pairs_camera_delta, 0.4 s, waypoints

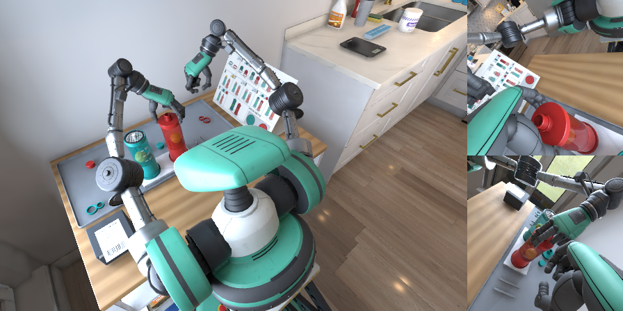R -124 -240 888, 3 66 75, -84 42 -34, 5, tips 17 32 106, 18 62 108, 7 43 74, -10 41 66, -22 39 59. L -240 -133 873, 3 65 76, -100 6 -1, 71, tips 16 -5 125, 24 -91 126, 6 -91 125, -10 -42 56, -22 -41 51. Base. Camera 786, -2 -66 -75

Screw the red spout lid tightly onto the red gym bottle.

R: position x=-1 y=+0 z=+1 rotation rx=-0.5 ry=-0.7 rz=-0.5 grip=+1 thumb thumb_x=+0 thumb_y=+0 thumb_z=+0 index index_x=-1 index_y=+0 index_z=+0 middle middle_x=+0 middle_y=+0 middle_z=+0 ring ring_x=+0 ring_y=+0 ring_z=+0 little little_x=+1 little_y=+0 little_z=-1 | L: position x=-1 y=-3 z=-2 rotation rx=-0.2 ry=+0.1 rz=-0.1 grip=+1 thumb thumb_x=+0 thumb_y=+1 thumb_z=+0 index index_x=+0 index_y=-1 index_z=+0 middle middle_x=+0 middle_y=-1 middle_z=+0 ring ring_x=+0 ring_y=+0 ring_z=+0 little little_x=+0 little_y=+0 little_z=+0 | base forward=+0 left=+0 turn_left=+0.0
